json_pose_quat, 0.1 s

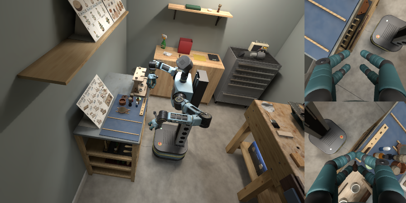R 338 -23 174, -9 39 -91, 75 63 20, 0, tips 19 -5 131, 19 8 130, -19 12 132, -19 -12 132. L 263 420 103, 24 -26 -93, -87 -48 -9, 21, tips 19 18 131, 19 -19 131, -19 -19 131, -19 18 131. Base. Camera 288 1273 1155, 1 -74 -67, -99 -11 11
{"right": {"position": [0.338, -0.023, 0.174], "rotation": [0.122, -0.395, -0.895, -0.167], "gripper": 0.000, "thumb": [0.019, -0.005, 0.131], "index": [0.019, 0.008, 0.130], "middle": [-0.019, 0.012, 0.132], "ring": [-0.019, -0.012, 0.132]}, "left": {"position": [0.263, 0.420, 0.103], "rotation": [0.050, 0.842, -0.508, 0.175], "gripper": 0.021, "thumb": [0.019, 0.018, 0.131], "index": [0.019, -0.019, 0.131], "middle": [-0.019, -0.019, 0.131], "ring": [-0.019, 0.018, 0.131]}, "base": [0.000, 0.000, 0.000]}

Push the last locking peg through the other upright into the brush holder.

{"right": {"position": [0.347, -0.086, 0.206], "rotation": [0.197, -0.435, -0.849, -0.225], "thumb": [0.019, -0.003, 0.130], "index": [0.019, 0.004, 0.130], "middle": [-0.019, 0.005, 0.129], "ring": [-0.019, -0.005, 0.129]}, "left": {"position": [0.263, 0.420, 0.102], "rotation": [0.050, 0.842, -0.508, 0.174], "thumb": [0.019, 0.019, 0.132]}}
